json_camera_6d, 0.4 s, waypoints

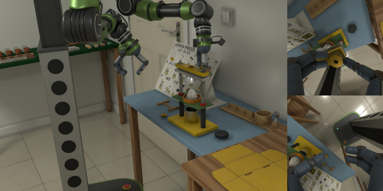R -50 -86 1453, 6 93 37, -98 -2 22, 42, tips 0 -30 130, 12 29 131, -12 29 131. L 245 -109 1440, 7 85 52, -3 52 -86, 31, tips 0 25 129, 12 -23 130, -12 -23 130. Base. Camera 732, -7 -93 -37
{"right": {"position": [-0.050, -0.086, 1.453], "rotation": [-0.207, 0.373, -0.904, -0.976, -0.018, 0.217], "gripper": 0.042, "thumb": [0.000, -0.030, 0.130], "index": [0.012, 0.029, 0.131], "middle": [-0.012, 0.029, 0.131]}, "left": {"position": [0.245, -0.109, 1.440], "rotation": [0.997, -0.044, -0.058, -0.027, 0.518, -0.855], "gripper": 0.031, "thumb": [0.000, 0.025, 0.129], "index": [0.012, -0.023, 0.130], "middle": [-0.012, -0.023, 0.130]}, "base": [0.000, 0.000, 0.000]}

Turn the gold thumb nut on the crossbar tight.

{"right": {"position": [-0.050, -0.086, 1.453], "rotation": [-0.207, 0.373, -0.904, -0.976, -0.016, 0.217], "gripper": 0.042, "thumb": [0.000, -0.030, 0.130], "index": [0.012, 0.029, 0.131], "middle": [-0.012, 0.029, 0.131]}, "left": {"position": [0.244, -0.108, 1.437], "rotation": [0.743, -0.286, 0.605, 0.667, 0.373, -0.644], "gripper": 0.031, "thumb": [0.000, 0.025, 0.129], "index": [0.012, -0.024, 0.130], "middle": [-0.012, -0.023, 0.130]}, "base": [0.000, 0.000, 0.000]}
